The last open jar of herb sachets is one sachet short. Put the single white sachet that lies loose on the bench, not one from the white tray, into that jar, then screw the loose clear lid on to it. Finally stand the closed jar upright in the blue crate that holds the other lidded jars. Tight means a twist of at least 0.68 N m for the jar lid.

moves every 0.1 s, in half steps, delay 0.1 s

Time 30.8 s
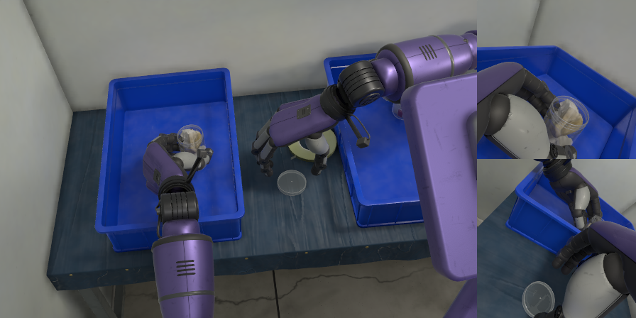C552 R518796472499600501400499507103t527517718i537647719m507647719r478647713l452651691e670725507 L447798495541554573587500451067t527467718i536374719m507372719r479378712l452375691e467788306

R500510500
R502524500500500498500
R502538500498500498500 Lt501472495i500514497m500510497r499502500
R502544500498500498500
R502542498
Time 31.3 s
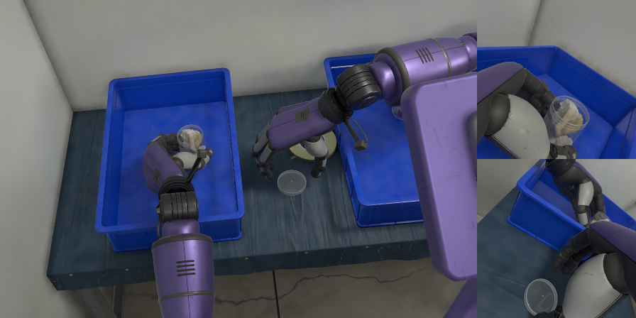C552 R518802473500600500400500507103t527517718i537647719m507647719r478647713l452651691e669728507 L447798495541554573587500451067t527467718i537374719m507372719r478378713l452375691e467788306

R503536496
R501524496 Lr501503499
R500516498
R502512498
R502512498
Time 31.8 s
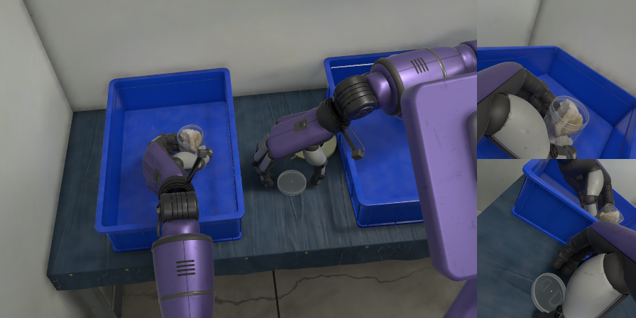C552 R518810472501600500400501507103t527517718i537647719m507647719r478647713l452651691e669731506 L447798495541554573587500451067t527467718i537374719m507373719r479378712l452375691e467788306

hold
hold
Rm499500500
hold
Rt500504500i500496500m499496500r500496500l500496500
R502504498t500512500i500488500m500488500r500488500l500489500
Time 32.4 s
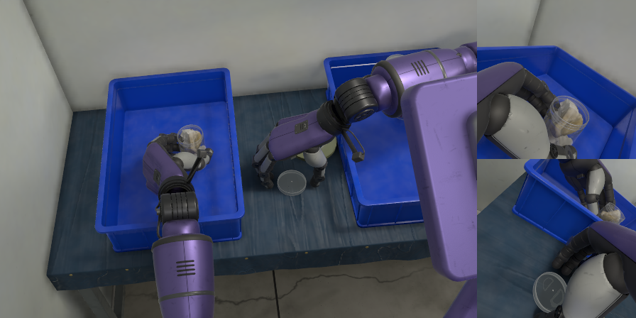C552 R518811472500600500400500507102t527518718i537646719m507646719r478646713l452650691e670731506 L447798495541554573587500451067t527467718i537374719m507373719r479378712l452375691e467788306

Rr500488500l500489500
R502504498t500511500i500488500m500488500r500488500l500489500
Rt500510500i500488500m500490500r500495500l500490500
Rt500510500i500495500m500496500r500495500l500496500
Rt500498500i500495500m500501500r500496500l500497500
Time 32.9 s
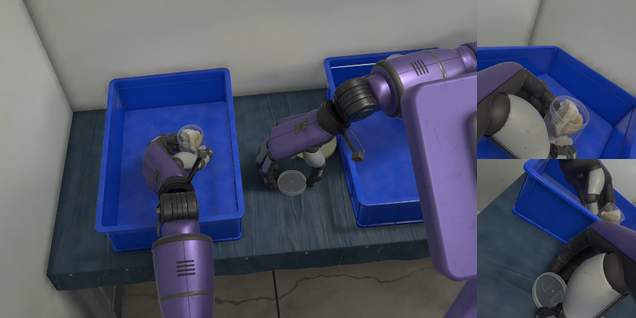C552 R518811472500600500400500507076t527529718i537631720m507630719r478631713l451632691e670731506 L447798495541554573587500451067t527467718i537374719m507373719r479378712l452375691e467788306

Rt500501499i500499500m500499500r500494500l500497500
Rt500504499i500497500m500496500
Rt500509499i500496500
hold
Rt500509499i500495499m501496499r500498500l500498500
Rt500509499m501495499
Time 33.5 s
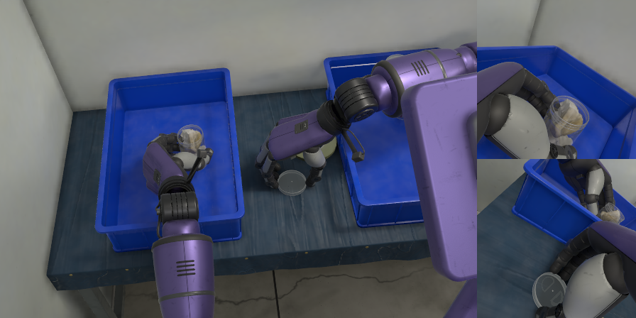C552 R518811473500600500400500507075t527529718i537630719m507630720r478624713l451628691e670731506 L447798495541554573587500451067t527467718i537374719m507373719r479378712l452375691e467788306

hold
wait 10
R502492498e481496503
R502478498
R498458500500498500500
R496442499
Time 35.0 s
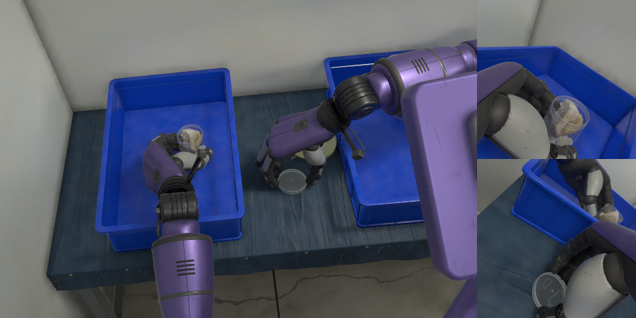C552 R518807473500600500400500507074t527529718i537630719m507630720r478624713l451628691e670729506 L447798495541554573587500451067t527467718i537374719m507373719r479378712l452375691e467788306

R491422502500496500500
R489406502500494498500
R487394502500494498500e459464511
R485390503500494498500e457458512
R481392504500494500500e453462509
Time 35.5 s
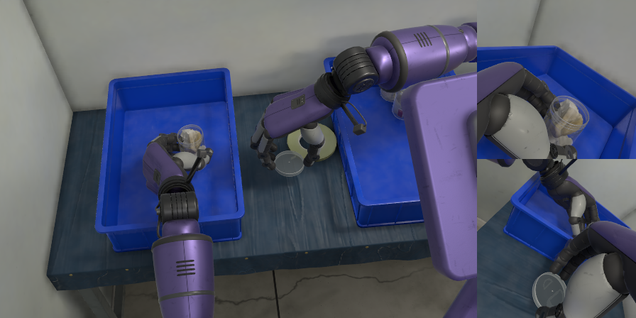C552 R515783474500600500400500502074t527529718i537630719m507630720r478624713l451628691e666719508 L447798495541554573587500451067t527467718i537374719m507373719r479378712l452375691e467788306

R472398507500494500500e444470508
R446418516500492500500e420480505 Lt499472494r500502500
R420446523500492498500e398490503
R403474528500492498500e387502497
R399488530500492502500e387504493
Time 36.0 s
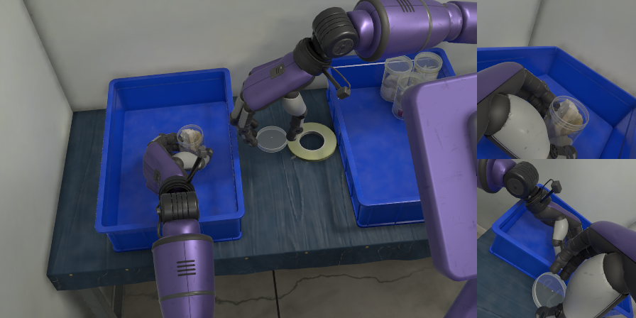C552 R498766479502600499400502494074t527529718i537630719m507630720r478624713l451628691e648713509 L447798495541554574588500452067t527467718i537374719m507373719r479378713l452375691e468788306

R399492530501492504500
R398494531503492505500
R398492531505494507500
R398494531505494507500t501509500m500495499
R400498532505494507500
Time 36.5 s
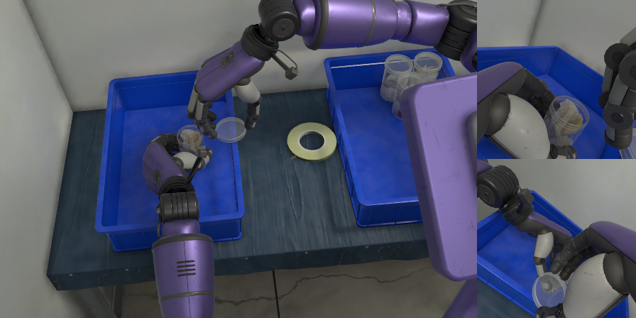C552 R471764487504600498401504485074t527529718i537630719m507630720r478624713l451628691e620712505 L447798495540554574588500452067t527467718i537374719m507373719r479378713l452375691e468788306

R401506530505496507500e397508462
R410522526504498509500e409512462
R422532524506500509500
R446536518
R467530512507502507500
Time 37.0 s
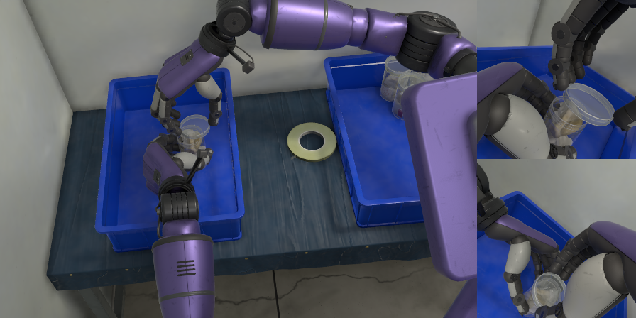C552 R449770493504600498402503480074t527529718i537630719m507630720r478624713l451628691e598713496 L447798495541554574587500452067t527467718i537374719m507373719r479378713l452375691e468788306

R487512506
hold
R502498498
hold
hold
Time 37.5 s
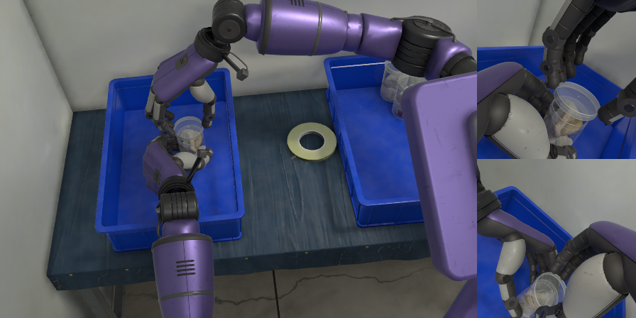C552 R447772494501600500402501481074t527529718i537630719m507630720r478624713l451628691e598714496 L447798495541554573587500451067t527467718i537374719m507373719r479378713l452375691e467788306

R502498498500500502500
R502504498
R504514501500500502500
R504522501
R502520500
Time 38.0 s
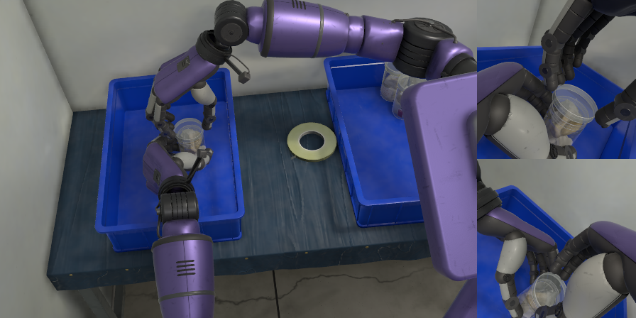C552 R447775494500600500402500481074t527529718i537630719m507630720r478624713l451628691e600716496 L447798495541554573587500451067t527467718i537374719m507373719r479378713l452375691e467788306

R502514498
R501512496
R502514498
R502516498
R502512498 Lt501472495r500503499
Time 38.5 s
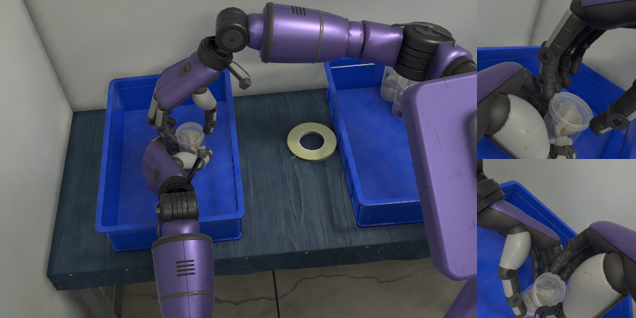C552 R447779494500600500402500481074t527529718i537629719m507630720r478624713l451628691e600719496 L447798495541554573587500451067t526467717i537374719m507372719r479378713l452375691e467788306

hold
hold
R500508498500518502500e491506494
R500508498500536502500e496502499
R502508498500548500500e495512495
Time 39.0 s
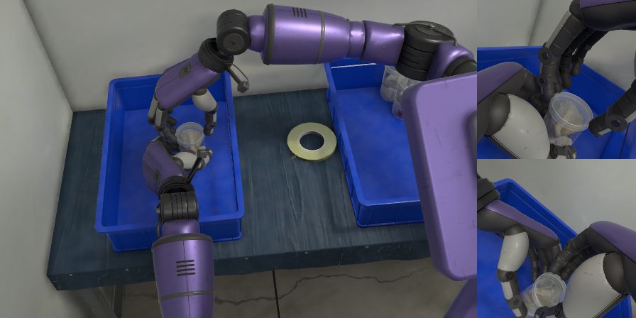C552 R447779495499600500400499494075t527528718i537629719m507629719r478624713l451628691e602717497 L447798495541555573587500451067t526467718i537374719m507372719r478378712l452375691e467788306

R500510498500552500500
R500508498500554500500
R501508496500556500500
R500508498502560498500
R500508498502562498500
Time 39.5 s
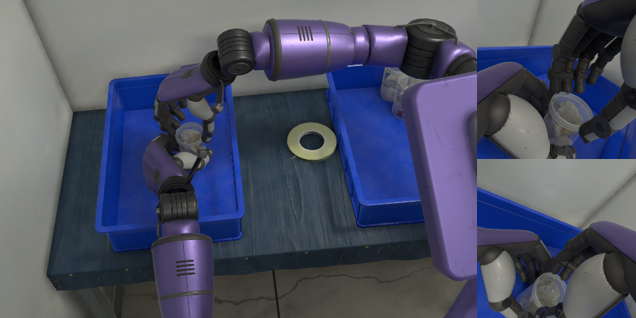C552 R446779495499600499411499546075t527528718i537629719m507629719r478624713l451628691e601717496 L447798495541555573587500451067t526467718i537374719m507372719r478378712l452375691e467788306

R498508498502570498500e426498461
R500508498501578496500e408496448
R498508498501584496500e391496432
R498508498501588494500e378498416
R500508498503588494500e370498402
